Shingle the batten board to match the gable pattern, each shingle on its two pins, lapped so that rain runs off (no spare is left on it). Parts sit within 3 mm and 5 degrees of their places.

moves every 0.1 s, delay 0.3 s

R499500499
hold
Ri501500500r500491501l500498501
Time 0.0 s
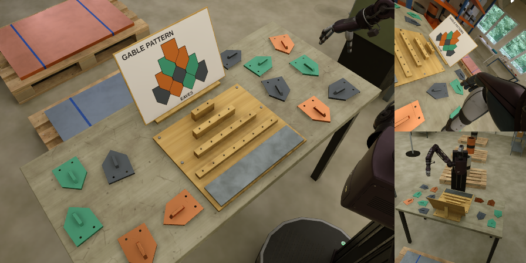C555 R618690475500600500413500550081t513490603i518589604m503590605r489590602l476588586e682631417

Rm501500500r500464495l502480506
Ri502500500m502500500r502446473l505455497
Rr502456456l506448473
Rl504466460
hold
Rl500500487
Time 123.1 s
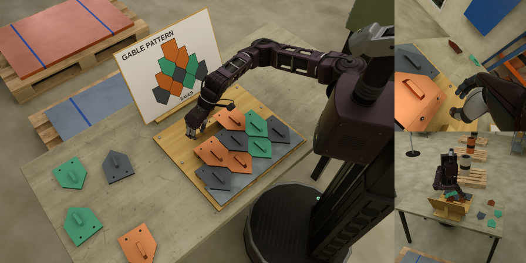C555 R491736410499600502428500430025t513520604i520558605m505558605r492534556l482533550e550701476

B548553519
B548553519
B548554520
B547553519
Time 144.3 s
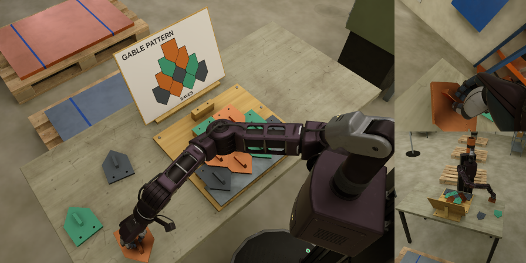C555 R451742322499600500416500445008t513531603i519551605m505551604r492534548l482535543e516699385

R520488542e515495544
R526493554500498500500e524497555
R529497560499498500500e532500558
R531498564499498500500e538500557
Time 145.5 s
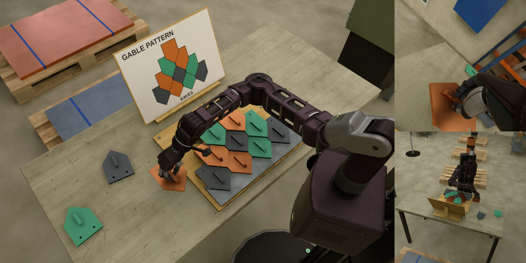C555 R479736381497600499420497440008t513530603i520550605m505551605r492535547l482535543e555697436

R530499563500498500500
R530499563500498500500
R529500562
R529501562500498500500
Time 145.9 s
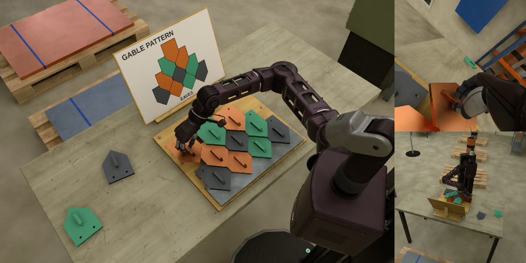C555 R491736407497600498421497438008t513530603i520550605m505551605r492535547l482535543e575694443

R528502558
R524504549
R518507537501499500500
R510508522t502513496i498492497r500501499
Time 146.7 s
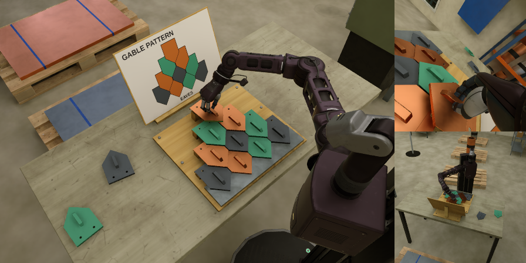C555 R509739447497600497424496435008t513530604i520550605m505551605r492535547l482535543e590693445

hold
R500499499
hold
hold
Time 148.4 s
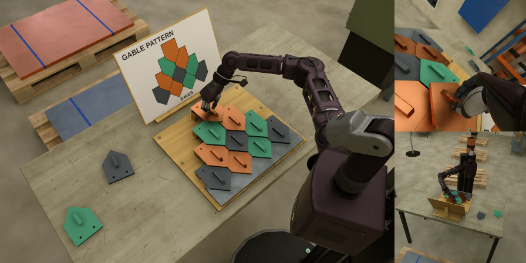C555 R509742446496600498422496438007t513530604i520550605m505551605r492536547l482535543e591693445

R500505499
R500503499
hold
R500500498
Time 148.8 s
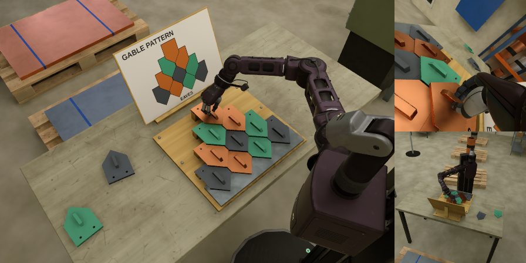C555 R509745446495600499421495439007t513530604i520550605m505551605r492536547l482535543e591694445

hold
hold
hold
Rt501507498i499496499m500497499
Rt500499500i500499500m500499500
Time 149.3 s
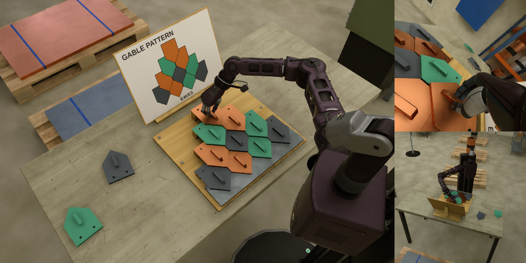C555 R509745446495600499421495439010t513529604i520551606m505551605r492536547l482535543e591694445

Rt500498500i500502500m500502500
Rt500497500i500503500m500503500
hold
Rm500501500
R500499499
R500496499
R500491499
R500486499t500499500r500500502l500500501
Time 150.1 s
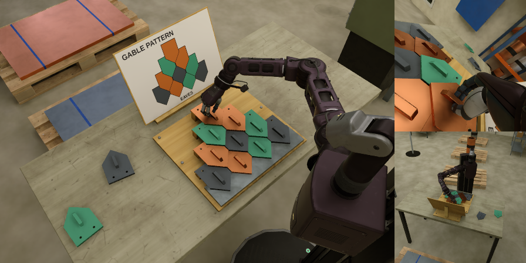C555 R509745446495600499421496439013t513527604i520553606m505554605r492536547l482535543e591694445

R501480498t500494500i500505500m500504500r500499503l500499504
R502472497r500498506e505488501
R504463494r500500504l500499502
R508457490r500500502l500500501
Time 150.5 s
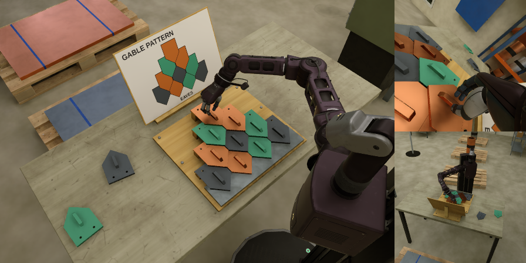C555 R510740446495600499421496439016t513526604i520554606m505554605r492535548l482534544e592693445

R511457486r500500502l500500501
R512463485
R510472486t500499501r500499503l501499503
R508481489
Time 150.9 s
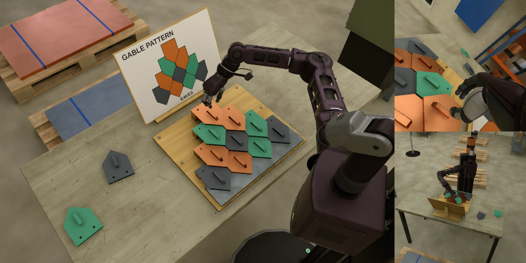C555 R512724443495600499421496439024t513521604i520558606m505557605r492535552l482534547e595687445

R505489493m500501500
hold
hold
hold
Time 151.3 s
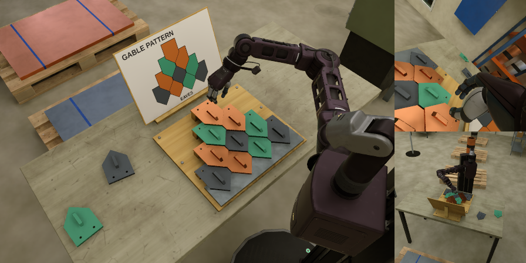C555 R516715438495600499421496439025t513520605i520558606m505558605r492534555l482533550e599685445

hold
hold
hold
hold
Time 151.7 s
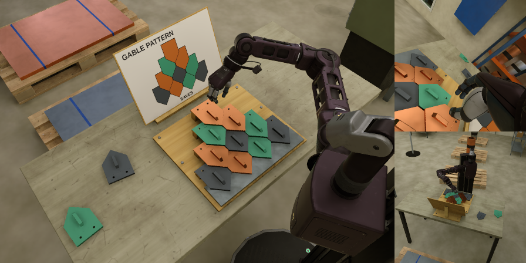C555 R516715438495600499421495439026t513520605i520558606m505558605r492534555l482533550e599685445

hold
hold
hold
hold
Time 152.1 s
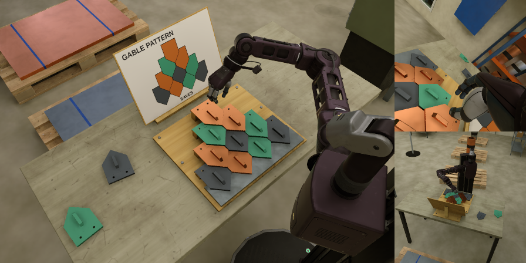C555 R516715438495600499421495439026t513520605i520558606m505558605r492534555l482533550e599685445

done
